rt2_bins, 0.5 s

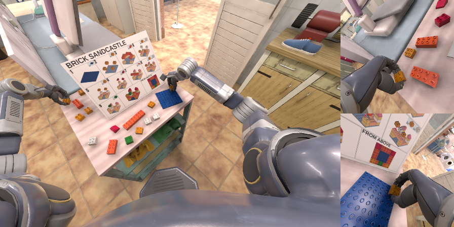R 612 -112 878, 1 1 -100, 98 22 1, 25, tips 15 26 124, 25 66 125, 7 66 125, -10 43 56, -22 41 51. L 615 516 870, 0 -1 -100, -100 -6 0, 26, tips 15 -26 124, 23 -68 125, 6 -68 125, -10 -40 65, -21 -39 58. Base. Camera 101 -10 1389, 53 -9 -84, -17 -99 0

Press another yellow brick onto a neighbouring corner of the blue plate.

0 127 128 120 128 128 128 228 128 129 127 128 128 128 128 128 128 128 128 128 128 128 128 128 128 140 128 128 128 227 129 119 123 127 136 125 128 135 126 128 128 125 129 127 126 128 128 128
